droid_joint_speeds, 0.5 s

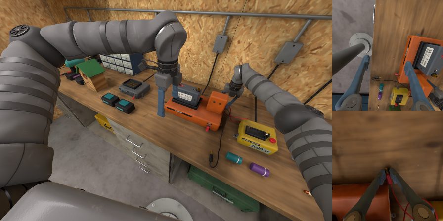R joints 82 17 -76 35 -139 102 -2, 748 -257 17, 10 -3 -99, -21 -98 0, 13. L joints 112 32 -92 112 -110 111 -64, 451 85 217, 9 -1 -100, 95 -30 9, 110. Camera 100 17 530, 69 15 -70, 22 -98 0

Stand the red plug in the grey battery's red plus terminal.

[0.01, 0.14, -0.01, 0.01, 0.03, -0.01, -0.06, 1.00, 0.00, 0.00, 0.00, 0.00, 0.00, 0.00, 0.00, 0.11]
